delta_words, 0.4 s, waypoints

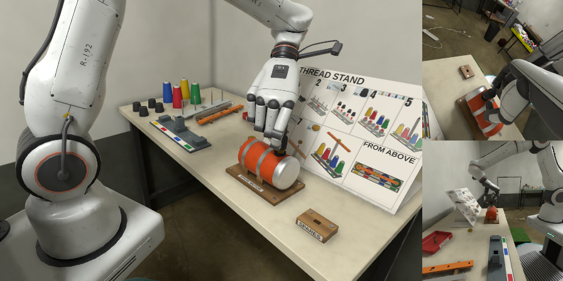R 163 289 548, 1 100 0, -40 1 -92, 33, tips 22 28 161, 22 105 163, 9 61 105, -14 58 93, -31 55 84. Base. Camera 431, -1 46 89, 100 1 0

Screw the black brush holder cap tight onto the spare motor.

R left 1 up 47 away 1 open 1t500500500i500500500m500500499r500500500l501500500 B500500500
